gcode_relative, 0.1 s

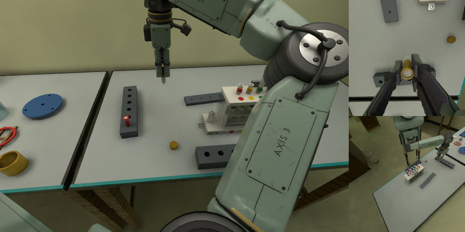R 649 283 202, 1 1 -100, -87 -49 -1, 17. Base. Head 26 46. Camera 228 36 482, 62 30 -72, 44 -90 0

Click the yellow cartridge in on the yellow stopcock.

G91 G1 X7.3 Y-30.2 Z10.2 A-0.1 B0.0 C-0.9 S9.7
